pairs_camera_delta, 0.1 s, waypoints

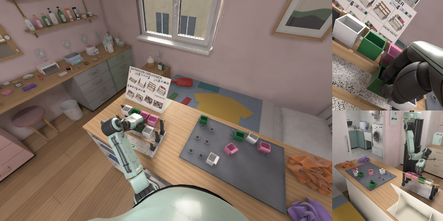R -190 109 837, 3 58 82, 48 -72 49, 0, tips 19 47 149, 30 64 150, 8 66 149, -13 52 67. Base. Camera 845, 0 -69 -73

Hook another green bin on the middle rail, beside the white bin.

position x=+0 y=+5 z=+7 rotation rx=-1.2 ry=-0.3 rz=-0.1 thumb thumb_x=+1 thumb_y=+13 thumb_z=-4 index index_x=-1 index_y=-6 index_z=-2 middle middle_x=-1 middle_y=-5 middle_z=-2 ring ring_x=+0 ring_y=-1 ring_z=+0
